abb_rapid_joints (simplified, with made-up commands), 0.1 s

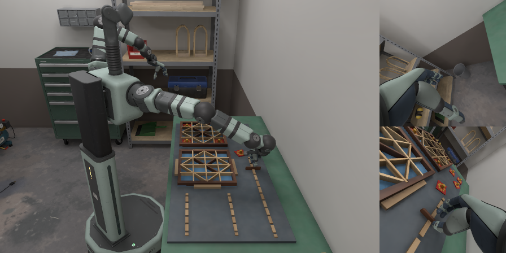R joints 115 76 1 41 -27 -71 -92, 360 -642 53, 0 1 -100, 70 71 1, 16, tips 12 25 105, 19 54 105, 5 54 105, -8 34 56. L joints 161 24 27 124 35 -4 -6, 483 183 253, 0 0 -100, -100 0 0, 81, tips 13 10 103, 18 -89 104, 3 -89 105, -11 -90 102. Torso joints 709. Base. Camera -611 -1163 834, 62 61 -48, 70 -71 1
T_ROB_R: MoveAbsJ [114.5,76.2,0.9,41.1,-26.9,-71.0,-91.9], v10, fine, tool0;
T_ROB_R: g_MoveTo 15.8;
T_ROB_R: Set_thumb [12.2,25.2,104.5];
T_ROB_R: Set_index [19.5,53.5,104.9];
T_ROB_R: Set_middle [5.4,53.7,104.9];
T_ROB_R: Set_ring [-8.4,33.6,55.6];
T_ROB_L: MoveAbsJ [161.0,23.8,26.9,123.5,35.3,-4.2,-6.2], v10, fine, tool0;
T_ROB_L: g_MoveTo 80.6;
T_ROB_L: Set_thumb [12.6,10.3,103.3];
T_ROB_L: Set_index [17.8,-89.0,104.3];
T_ROB_L: Set_middle [3.4,-89.5,105.3];
T_ROB_L: Set_ring [-10.6,-90.1,102.1];
Set_torso [709.0];
Set_base [0.0,0.0,0.0];

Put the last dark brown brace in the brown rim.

T_ROB_R: MoveAbsJ [113.4,76.2,2.5,40.8,-25.8,-71.0,-92.8], v80, fine, tool0;
T_ROB_R: g_MoveTo 16.0;
T_ROB_R: Set_thumb [12.3,25.0,104.5];
T_ROB_R: Set_index [19.3,53.5,104.9];
T_ROB_R: Set_middle [5.4,53.1,104.9];
T_ROB_R: Set_ring [-8.4,33.7,55.0];
T_ROB_L: MoveAbsJ [161.0,23.8,26.9,123.6,35.3,-4.2,-6.2], v10, fine, tool0;
